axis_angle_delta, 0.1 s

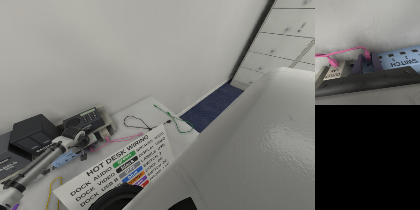R 726 73 28, 25 0 -97, 0 100 0, 25. Base. Head -40 43. Camera 233 -53 667, 56 -47 -68, -64 -77 0

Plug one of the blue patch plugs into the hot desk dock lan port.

position: -0.2 0.1 1.1
base: 0.0 0.0 0.0
head: 0.1 0.0
